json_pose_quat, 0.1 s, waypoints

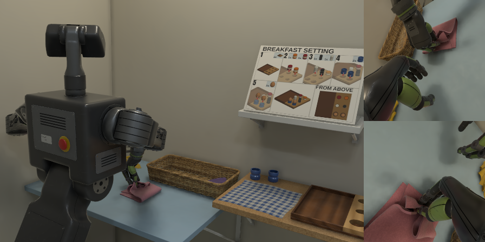R 470 161 33, 1 -37 -93, -1 93 -37, 0, tips 15 38 125, 22 52 126, 4 52 126, -13 47 122, -28 49 110. L 451 336 93, 0 0 -100, -51 86 0, 45, tips 15 -17 124, 21 -77 125, 4 -77 125, -13 -77 122, -28 -79 109. Base. Camera -708 -872 707, 81 53 -23, 55 -83 2
{"right": {"position": [0.470, 0.161, 0.033], "rotation": [0.002, -0.007, 0.982, -0.189], "gripper": 0.000, "thumb": [0.015, 0.038, 0.125], "index": [0.022, 0.052, 0.126], "middle": [0.004, 0.052, 0.126], "ring": [-0.013, 0.047, 0.122], "little": [-0.028, 0.049, 0.110]}, "left": {"position": [0.451, 0.336, 0.093], "rotation": [0.001, -0.265, 0.964, -0.001], "gripper": 0.045, "thumb": [0.015, -0.017, 0.124], "index": [0.021, -0.077, 0.125], "middle": [0.004, -0.077, 0.125], "ring": [-0.013, -0.077, 0.122], "little": [-0.028, -0.079, 0.109]}, "base": [0.000, 0.000, 0.000]}

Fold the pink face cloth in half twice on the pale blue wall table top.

{"right": {"position": [0.470, 0.162, 0.033], "rotation": [0.000, -0.008, 0.982, -0.188], "thumb": [0.019, 0.072, 0.108], "index": [0.019, 0.033, 0.117], "middle": [0.004, 0.044, 0.121], "ring": [-0.013, 0.050, 0.122], "little": [-0.029, 0.052, 0.110]}, "left": {"position": [0.451, 0.337, 0.092], "rotation": [0.000, -0.265, 0.964, 0.000], "gripper": 0.051, "thumb": [0.015, -0.012, 0.124], "index": [0.021, -0.082, 0.125], "middle": [0.004, -0.082, 0.125], "ring": [-0.013, -0.082, 0.122], "little": [-0.028, -0.084, 0.109]}}
